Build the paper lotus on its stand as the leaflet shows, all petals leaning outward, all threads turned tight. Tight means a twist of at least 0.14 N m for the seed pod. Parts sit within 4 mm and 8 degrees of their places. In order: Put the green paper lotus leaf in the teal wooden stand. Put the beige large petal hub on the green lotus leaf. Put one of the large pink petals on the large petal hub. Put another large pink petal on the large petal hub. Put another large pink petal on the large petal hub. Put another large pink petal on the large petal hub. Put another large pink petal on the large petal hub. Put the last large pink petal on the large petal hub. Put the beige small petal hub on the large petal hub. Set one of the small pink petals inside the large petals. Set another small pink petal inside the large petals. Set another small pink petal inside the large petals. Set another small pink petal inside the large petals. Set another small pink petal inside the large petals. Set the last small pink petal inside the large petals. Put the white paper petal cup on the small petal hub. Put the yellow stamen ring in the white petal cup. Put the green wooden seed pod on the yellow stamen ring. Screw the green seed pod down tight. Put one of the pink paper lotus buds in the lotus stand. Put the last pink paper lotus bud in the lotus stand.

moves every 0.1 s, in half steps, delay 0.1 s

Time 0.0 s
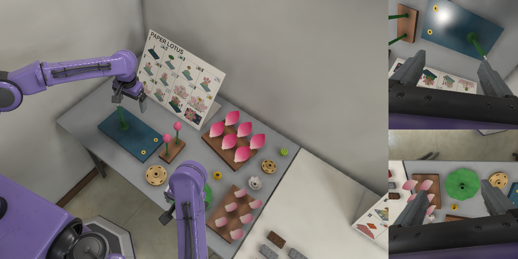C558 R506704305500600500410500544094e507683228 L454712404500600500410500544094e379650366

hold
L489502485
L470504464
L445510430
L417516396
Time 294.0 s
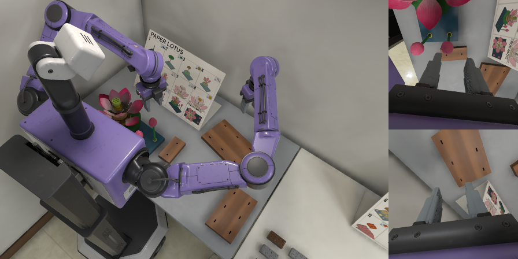C558 R567709403500600500408500460042e555670321 L475705401500600500582500557041e402648442

L512418535500610500500e511522511
L510420535500608500500e513520509
L510426535500606500500e516518505
L508440529500592500500e516516503
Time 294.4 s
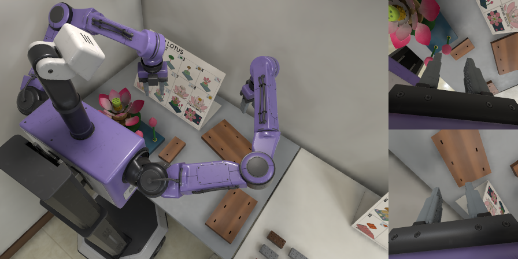C558 R567709403500600500408500460042e555670321 L477692406500600500600500502041e403652444

L506456523500572500500e514512501
L505474514500546500500e510508501
hold
hold
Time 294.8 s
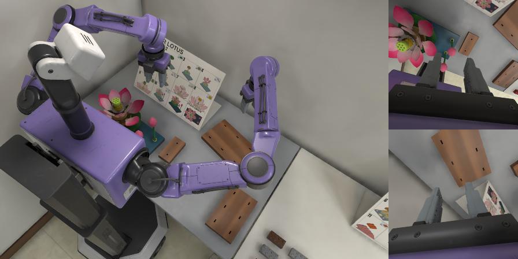C558 R567709403500600500408500460042e555670321 L478684410500600500591500460041e406654445

hold
hold
hold
hold
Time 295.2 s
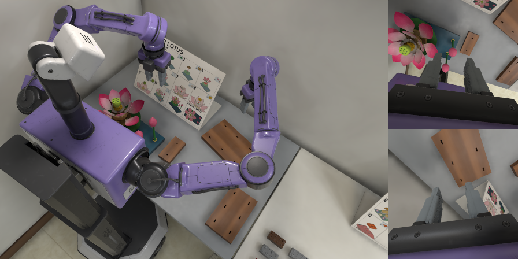C558 R567709403500600500408500460042e555670321 L478684411500600500590500456041e406654445

hold
hold
hold
hold
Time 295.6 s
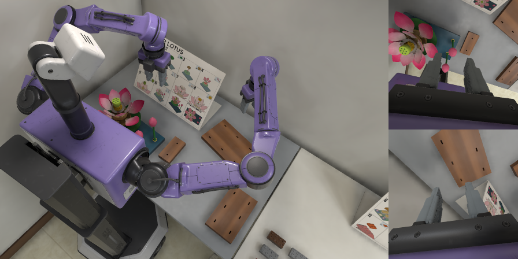C558 R567709403500600500408500460042e555670321 L478684411500600500590500456041e406654445

hold
hold
hold
hold
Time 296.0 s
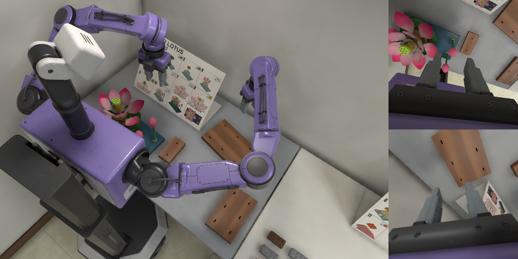C558 R567709403500600500408500460042e555670321 L478684411500600500590500456041e406654445

done
